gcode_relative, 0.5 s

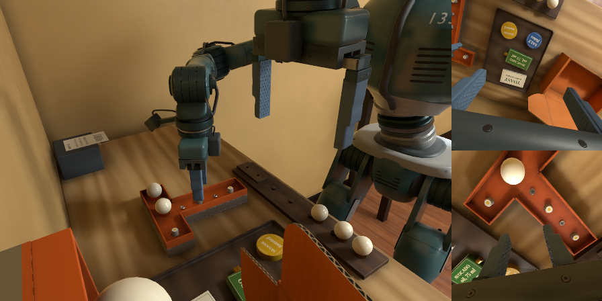R 518 -162 99, 1 0 -100, -68 -74 0, 46. L 509 62 307, 0 0 -100, 0 100 0, 110. Base. Camera 784 272 452, -54 -70 -48, -78 63 -4

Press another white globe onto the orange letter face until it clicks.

T1 G91 G1 X-88.7 Y80.5 Z-2.6 A-0.1 B-0.2 C0.0 S46.0
